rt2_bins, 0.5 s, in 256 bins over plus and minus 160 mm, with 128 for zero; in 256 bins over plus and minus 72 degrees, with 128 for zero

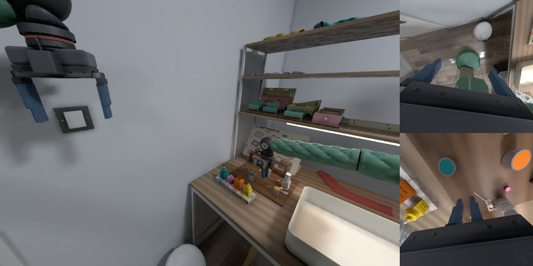R 692 -599 88, -9 -2 -100, 21 -98 0, 17. L 498 152 563, 0 0 -100, 0 -100 0, 110. Base. Camera 150 -28 627, 90 -26 -35, -27 -96 0

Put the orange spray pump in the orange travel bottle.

0 98 81 117 127 131 188 217 128 128 128 128 128 128 0 128 128 128
